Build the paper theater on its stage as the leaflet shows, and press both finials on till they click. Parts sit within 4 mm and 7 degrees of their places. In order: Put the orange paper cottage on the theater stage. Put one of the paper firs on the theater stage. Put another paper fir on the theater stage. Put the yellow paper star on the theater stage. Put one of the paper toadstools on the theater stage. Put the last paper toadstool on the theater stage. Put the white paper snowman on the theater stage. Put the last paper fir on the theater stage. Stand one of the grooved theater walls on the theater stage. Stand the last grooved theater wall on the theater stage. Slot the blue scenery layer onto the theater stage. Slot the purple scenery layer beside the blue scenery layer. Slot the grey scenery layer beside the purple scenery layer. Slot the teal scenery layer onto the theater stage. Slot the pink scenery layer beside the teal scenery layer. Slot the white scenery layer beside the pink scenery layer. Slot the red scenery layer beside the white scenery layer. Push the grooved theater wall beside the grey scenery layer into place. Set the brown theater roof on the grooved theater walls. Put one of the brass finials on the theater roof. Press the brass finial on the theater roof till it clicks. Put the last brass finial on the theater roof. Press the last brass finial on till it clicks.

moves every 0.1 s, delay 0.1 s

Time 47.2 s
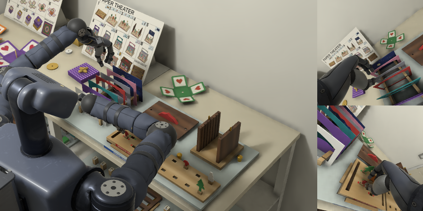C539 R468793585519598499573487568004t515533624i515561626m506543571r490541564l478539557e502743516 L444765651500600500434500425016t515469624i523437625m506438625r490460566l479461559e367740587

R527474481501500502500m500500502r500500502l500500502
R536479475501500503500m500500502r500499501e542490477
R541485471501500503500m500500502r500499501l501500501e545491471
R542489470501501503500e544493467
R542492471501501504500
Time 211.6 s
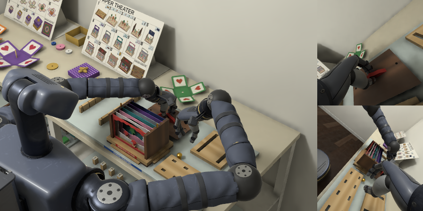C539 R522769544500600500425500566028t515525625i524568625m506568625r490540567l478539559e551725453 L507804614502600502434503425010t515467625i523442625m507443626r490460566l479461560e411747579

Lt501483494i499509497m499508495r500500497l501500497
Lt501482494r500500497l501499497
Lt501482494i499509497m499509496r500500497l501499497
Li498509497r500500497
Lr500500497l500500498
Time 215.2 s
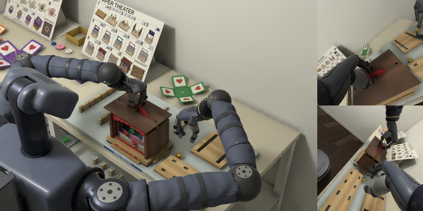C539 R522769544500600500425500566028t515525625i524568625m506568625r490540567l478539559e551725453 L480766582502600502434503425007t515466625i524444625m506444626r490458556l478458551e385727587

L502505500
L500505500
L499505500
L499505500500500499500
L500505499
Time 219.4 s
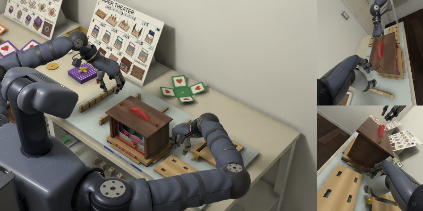C539 R518800563497600505438494578028t515525625i524568625m506568625r490540567l478539559e548739466 L452765607502600500402502519027t515474625i524432626m506432626r490459566l479461560e357735585

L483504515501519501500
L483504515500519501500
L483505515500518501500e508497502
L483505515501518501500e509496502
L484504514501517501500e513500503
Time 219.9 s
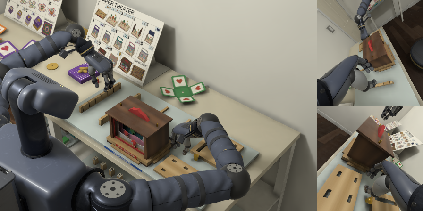C539 R518801563497600505438494578028t515525625i524568625m506568625r490540567l478539559e548739466 L443767614501600500413501549027t515474625i524432626m506432626r490459566l479461560e360736586

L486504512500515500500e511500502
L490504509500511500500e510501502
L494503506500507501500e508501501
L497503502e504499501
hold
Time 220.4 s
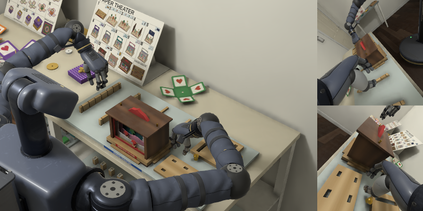C539 R518801563497600505438494578028t515525625i524568625m506568625r490540567l478539559e548739466 L437769619501600500425501566027t515474625i524432626m506432626r490459566l479461560e365736587

hold
hold
R504497499
R510494498500498500500
R519492495500496500500
R525492494500495500500
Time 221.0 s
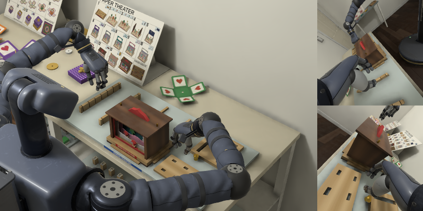C539 R521799562497600505436494577028t515525625i524568625m506568625r490540567l478539559e549739465 L437769619500600500425500566027t515474625i524432626m506432626r490459566l479461560e365735587

R525497494500495500500
R520502495499495500500
R512506497499497500500e499502502
R505506499e500499501
R501505499
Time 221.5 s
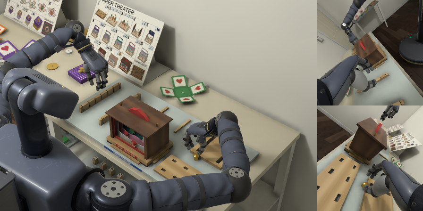C539 R531799560496600504431495572028t515525625i524568625m506568625r490540567l478539559e549741465 L437769619500600500425500566027t515474625i524432626m506432626r490459566l479461560e365735587

R500502500
hold
hold
hold
R500498500500498500500
R501495501500496500500
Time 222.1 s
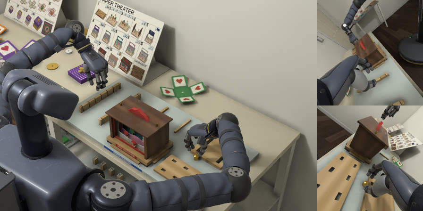C539 R531800559496600504430495572028t515525625i524568625m506568625r490540567l478539559e548741465 L437769619500600500425500566027t515474625i524432626m506432626r490459566l479461560e365736587

R502493502500493500500
R502493502500490501500
R502497502501490501500
R501503502501492500500
R502506501500495500500
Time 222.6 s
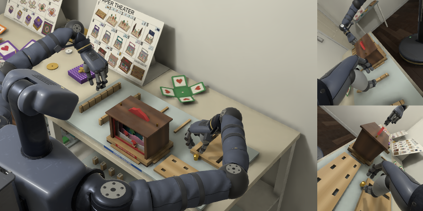C539 R532797560495600504421494562028t515525625i524568625m506568625r490540567l478539559e547741469 L437769619500600500425500566027t515474625i524432626m506432626r490459566l479461560e365736587

R501507500
R500505500500499500500
R500503500
hold
hold
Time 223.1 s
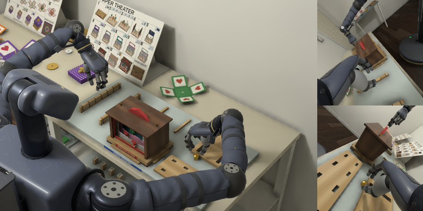C539 R532800561495600504418493557028t515525625i524568625m506568625r490540567l478539559e546743471 L437769619500600500425500566027t515474625i524432626m506432626r490459566l479461560e365736587

hold
R501504500
R501509500
R500513500499500499500
R500513500
R500511500
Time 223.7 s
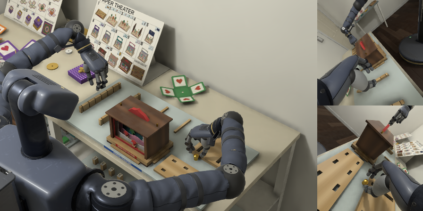C539 R533804561495600503418495557028t515525625i524568625m506568625r490540567l478539559e545746472 L437769619500600500425500566027t515474625i524432626m506432626r490459566l479461560e365736587

R500508500
hold
hold
Rt500505500i500496500m500496500
Rt500506500m500495500
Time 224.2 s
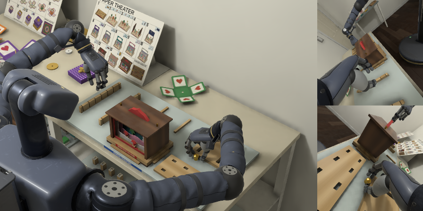C539 R533807561496600503418495558028t515525625i524568625m506568625r490540567l478539559e545747472 L437769619500600500425500566027t515474625i524432626m506432626r490459566l479461560e365736587

Rt500506500i500495500m500495500
Rt500505500i500495500m500495500
Rt500505500i500495500m500495500
Rt500505500i500495500m500494500
Rt500500499i500497500m500500499
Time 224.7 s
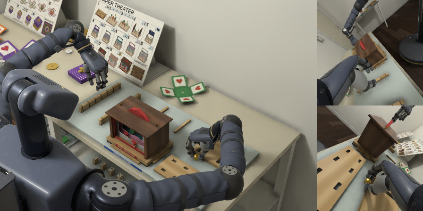C539 R533807561496600503418495558014t515532625i524561625m506561626r490540567l478539559e545747472 L437769619500600500425500566027t515474625i524432626m506432626r490459566l479461560e365736587

Rt501508497i499497499m500496498r500500499
Rt501515495i499495498m500494497r500500497l501500497
Rt501517495i499494498m500492497
Rt501513496i499495498m500494497r500500497
Rr500500497l501500498
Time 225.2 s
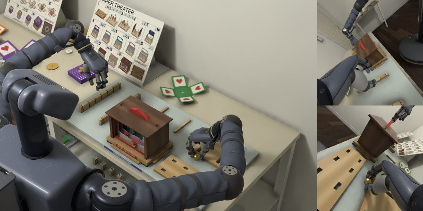C539 R533807561496600503418495558011t515534624i524560625m506560626r490540564l479539557e545747472 L437769619500600500425500566027t515474625i524432626m506432626r490459566l479461560e365736587

Rr500500497l501500498
Rr500500497l500500498
Rr500500497l500500498
R500498500
R499491500r500501497l500501498
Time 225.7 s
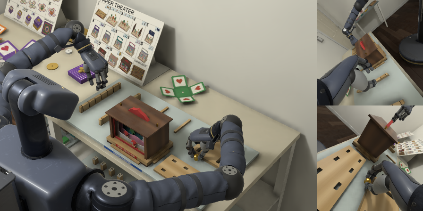C539 R533807561496600503418495558011t515534624i524560625m506561625r490540559l479539554e545747472 L437769619500600500425500566027t515474625i524432626m506432626r490459566l479461560e365736587

R499481500e502488498
R498466501500502500500e504479497
R495454502500504500500r499501499l500501499 L499500500
R491450504500506500500
R488451507500508500500
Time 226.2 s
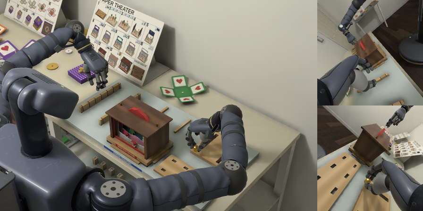C539 R531791562496600503421495561011t515534624i524560625m506561625r490541557l478541552e547737470 L437769619500600500425500566027t515474625i524432626m506432626r490459566l479461560e365735587

R483458509500511500500r500501499l500501499e502477498
R479465510500514500500e501477497
R476473512500516501500e500479499 Le499502500
R474480513500518501500
R473487514500519500500
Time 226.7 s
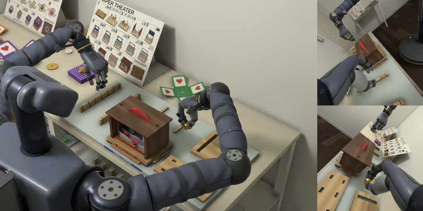C539 R521771567496600504438495578011t515534624i524560625m506561625r490542556l478542551e547725470 L437770619500600500425500566027t515474625i524432626m506432626r490459566l479461560e365736587

R472490515501519500500
R472493514501519500500i499494498m499493497r500501500
R472492514500519500500t501514496i499493498m499492497e489473514
R472492514500519500500e486473518
R472493515500520500500t501515495m500492497e484475519
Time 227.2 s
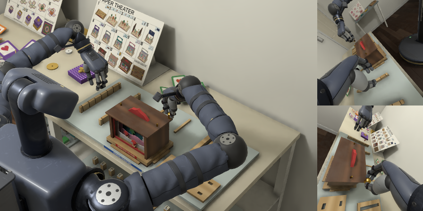C539 R506766575499600505470495595011t515534624i524560625m506560625r490543556l478542551e542713476 L437769619500600500425500566027t515474625i524432626m506432626r490459566l479461560e365735587

R472493515500520500500e481477522
R472492514500520500500t501516494i498492497e478478524
R471493514500519500500e476481525
R472493514500519500500e473483526
R472492515501520500500m500491496
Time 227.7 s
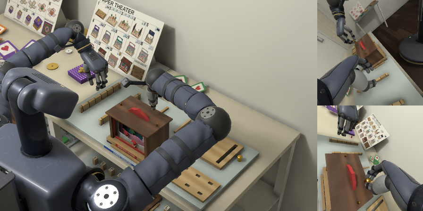C539 R492763582500600505502495600010t515535624i524560625m506560625r490543556l478542551e533704487 L437769619500600500425500566027t515474625i524432626m506432626r490459566l479461560e365735587

R472492515501520500500t501511496i499495498m500494497
R472493514500519500500
R472493514500519500500t501512497
R472494514500519500500m500494498e459492526
R472495515500519500500e460500526
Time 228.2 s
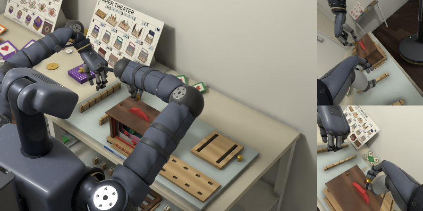C539 R477759590502600505538494592011t515534624i524560625m506560625r490543556l478542551e515698501 L437769619500600500425500566027t515474625i524432626m506432626r490459566l479461560e365735587

R473498514500518500500e464511526
R476502512500516500500e469517523
R483508508500512500500e478519518
R490513505500507499500e488521513
R496515502500503499500e497519508
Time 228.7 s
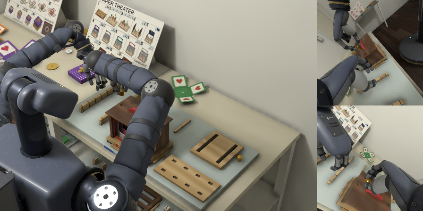C539 R463760597504600504564495576011t515534625i524560625m506561626r490543556l478542551e497703513 L437769619500600500425500566027t515474625i524432626m506432626r490459566l479461560e365735587

R499514500501501500500e502514504
R501509500e504511502
R501504499e503509502
R500501499e502508502
R499501500e502507501
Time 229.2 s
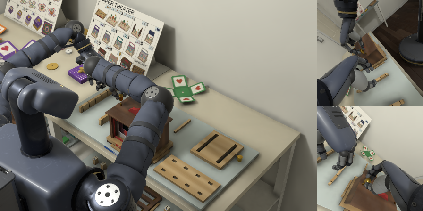C539 R463765598504600504567494574011t515534625i524560625m506561626r490543556l478542551e498711516 L437769619500600500425500566027t515474625i524432626m506432626r490459566l479461560e365735587

Re502507501
hold
Re502508501
hold
hold
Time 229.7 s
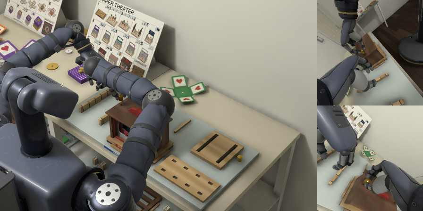C539 R462766598504600504566494575011t515534625i524560625m506561626r490543556l478542551e499714516 L437769619500600500425500566027t515474625i524432626m506432626r490459566l479461560e365735587

hold
hold
R500500499e502505500
R500501497e502506501
R500503497e502507501
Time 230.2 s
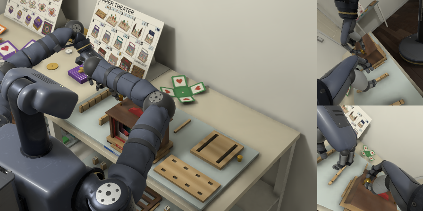C539 R462766597504600504566494575011t515534625i524560625m506561626r490543556l478542551e499716517 L437769619500600500425500566027t515474625i524432626m506432626r490459566l479461560e365735587

R500504499e501507501
R500505500e501507501
R500505500e501507501
R500506499
R500506499
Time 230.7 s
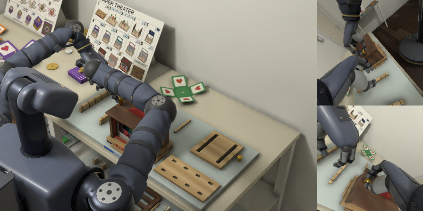C539 R462769597504600504566494575011t515534625i524560625m506561626r490543556l478542551e500720517 L437769619500600500425500566027t515474625i524432626m506432626r490459566l479461560e365735587

R500505500
R500504500
hold
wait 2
Rt500506498i499497499m500497498
Rt499500500i500499500m500499500
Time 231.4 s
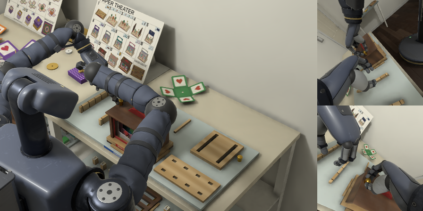C539 R462771597504600504566494575011t515534625i524560625m506561626r490543556l478542551e500721517 L437769619500600500425500566027t515474625i524432626m506432626r490459566l479461560e365735587

Rt500498500i500502500m500502500
Rt500498500i500503500m500503500
Rt500497500i500504500m500504500
Rt500495500i500505500m500505500r500499502l500499501
Ri500503500m500503500r500500504l501497503
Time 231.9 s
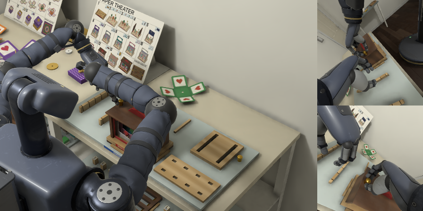C539 R462771597504600504566494575019t515531625i524564625m506565626r490543556l478542551e500721517 L437769619500600500425500566027t515474625i524432626m506432626r490459566l479461560e365735587

Rr500499503l500499504
Rr500498506l500499503
Rl501499505
R500497500r500500503
R500492500r500500502l501500504
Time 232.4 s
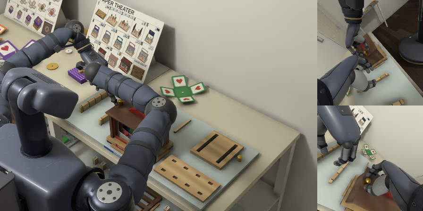C539 R462770597504600504566494575024t515527625i524566625m506567626r490540563l479539557e500721517 L437769619500600500425500566027t515474625i524432626m506432626r490459566l479461560e365735587

R499490499r500500502l500500502
R499490499
R499493499
Rr500500501
hold
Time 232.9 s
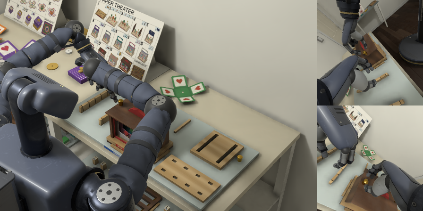C539 R462766597504600505566494575024t515527625i524566625m506567626r490541565l479539560e500719517 L437769619500600500425500566027t515474625i524432626m506432626r490459566l479461560e365735587

R500500500t500506500i500497501m500495500
Ri500496501m500494500
Rt500506500i500495500m500494500
Rt500506500i500493500m500494500
Rt500506500i500493500m500494500
